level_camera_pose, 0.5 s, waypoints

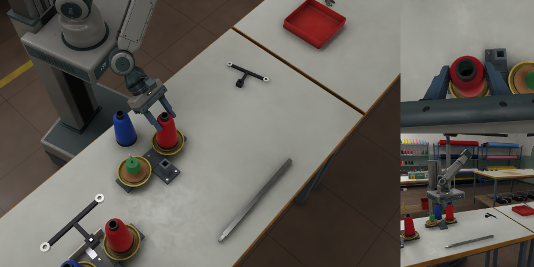R -102 1109 709, 52 75 -41, -62 0 -78, 52. Base. Camera 1264, 0 86 51, 100 0 0
R475777427552575459438500422052 B500500500

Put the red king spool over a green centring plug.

R475777427552575459438500422070 B500500501
